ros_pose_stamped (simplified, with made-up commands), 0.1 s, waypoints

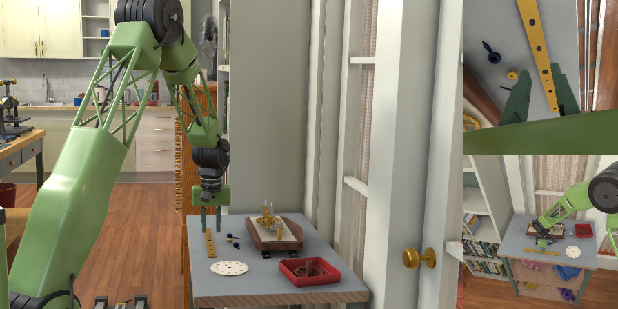R 710 198 37, 0 0 -100, -77 64 0, 31. Base. Camera -353 -889 526, 72 68 -16, 69 -72 1
pose: {position: {x: 0.7104, y: 0.1980, z: 0.0373}, orientation: {x: -0.422, y: 0.907, z: -0.002, w: 0.001}}
gripper: {position: 0.0312}
base: {forward: 0.0000, left: 0.0000, turn_left: 0.000}

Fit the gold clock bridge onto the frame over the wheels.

pose: {position: {x: 0.7088, y: 0.2006, z: 0.0205}, orientation: {x: -0.422, y: 0.907, z: 0.001, w: 0.001}}
base: {forward: 0.0000, left: 0.0001, turn_left: 0.000}
